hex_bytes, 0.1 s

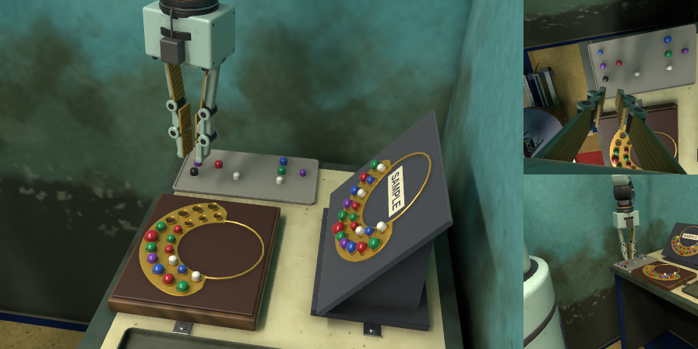R -99 555 921, 0 100 -1, 90 0 -44, 22. Camera 639, 2 55 83, 100 -3 0

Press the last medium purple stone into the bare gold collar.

8DD7A986C8007E9786DF6
